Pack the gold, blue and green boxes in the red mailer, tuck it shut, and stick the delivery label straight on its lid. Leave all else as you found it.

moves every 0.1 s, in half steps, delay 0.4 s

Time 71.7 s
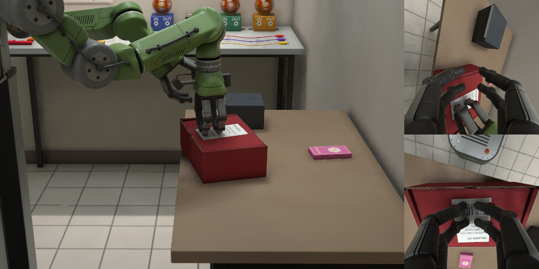C522 R502637608503600500473501596004t519488644i518508643m482508643r482492643e439583563 L491622640561577521574436520024t518520647i518480647m482480646r482520647e382577658

Rt500491503i500506502m500507502r500493502
R498504494t500488503i500510502m500511502r500489502 L500496500t500504500i500496500m500496500r500504500
R498486494t500481502i500517501m500517501r500483501 L498490507t500509500i500491500m500491500r500509500
R502464493t500480501i500519501m500519501r500481501 L496482514
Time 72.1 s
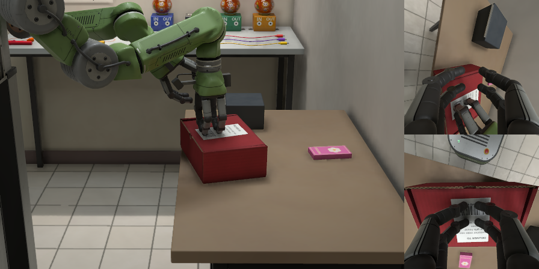C522 R502636608503600500473500596013t519485645i518514645m482514645r482486645e439583563 L491622640561577521574436520024t518520647i518480647m482480646r482520647e383577658

R510440484501500502500t500492499i500509500m500508500r500492500 L493478519e484500488
R515428473497500505500t500503499i500500499m500500499r500500499 L491478519i500498500e484506488
R524422461496500507500t500507499m500496499r500504499 L493478517e486504488
R528426456497500509500i500497500e521474502 L494480516e487500485
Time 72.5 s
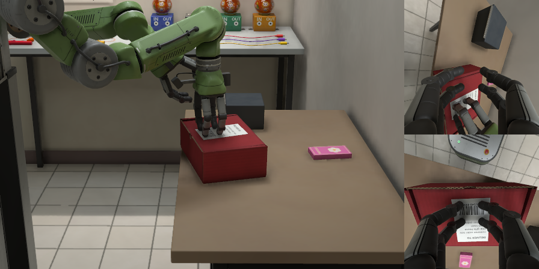C522 R502634608503600500473500596040t519470648i518526647m482527647r482473647e439583563 L491621641561577521574436520036t518526647i518475647m482475646r482525647e381577657

R524444463498500509500m500498500e521492502 L495480518e487498485
R518464476 L494482514
R509480489 L496490507
R499494496499500502500
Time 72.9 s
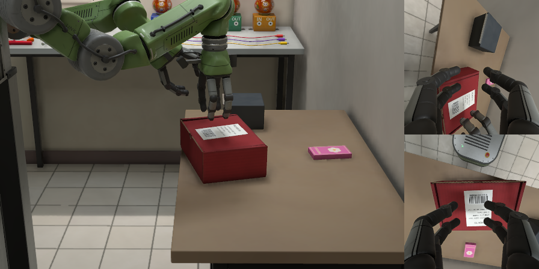C522 R506618601499600499473501596044t519470647i518530646m482530646r482470646e445576563 L490616645561577520574436520042t518529647i518471647m482471646r482529647e378577654

hold
L498498499
hold
hold
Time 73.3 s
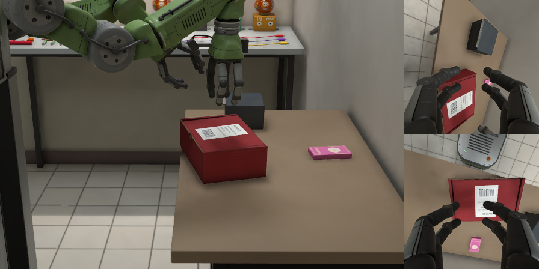C522 R510612597495600499473500596043t519471647i518529647m482529646r482470646e448574563 L489613648561577521574436520042t518529647i518471647m482471646r482529647e376577652

hold
hold
hold
hold
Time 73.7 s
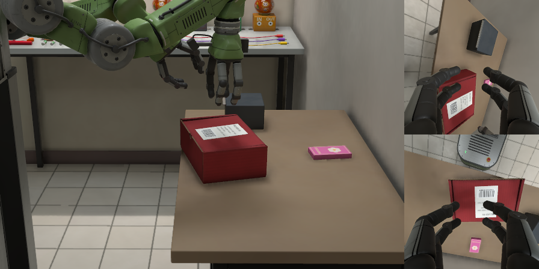C522 R509612597495600499473500596043t519471647i518529647m482529646r482470646e448574563 L489613648561577521574436520042t518529647i518471647m482471646r482529647e377577652

hold
hold
hold
hold
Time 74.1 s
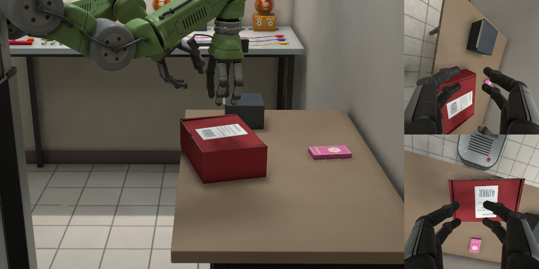C522 R509612597495600499473500596042t519471647i518529647m482529646r482470646e448574563 L489613648561577521574436520042t518529647i518471647m482471646r482529647e377577652

hold
hold
hold
hold
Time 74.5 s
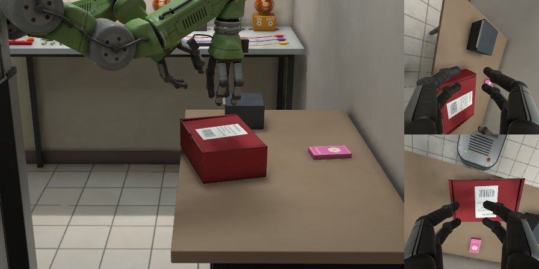C522 R509612597495600499473500596042t519471647i518529647m482529646r482470646e448574563 L489613648561577521574436520042t518529647i518471647m482471646r482529647e377577652

done
